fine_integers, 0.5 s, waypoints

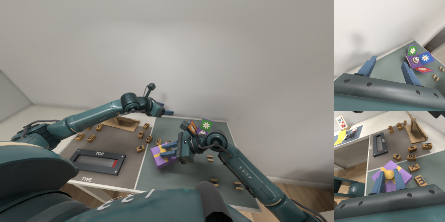R 334 108 913, -15 83 -54, 99 14 -5, 25. L 534 163 966, 68 -47 -56, -56 -83 0, 70. Base. Camera 110 26 1334, 72 23 -65, 30 -95 0
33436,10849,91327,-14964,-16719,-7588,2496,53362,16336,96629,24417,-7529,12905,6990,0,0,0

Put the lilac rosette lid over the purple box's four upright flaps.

41412,3717,94276,-17637,-13256,-8535,2061,52426,15113,95387,24056,-8113,12705,6990,-5,1,1
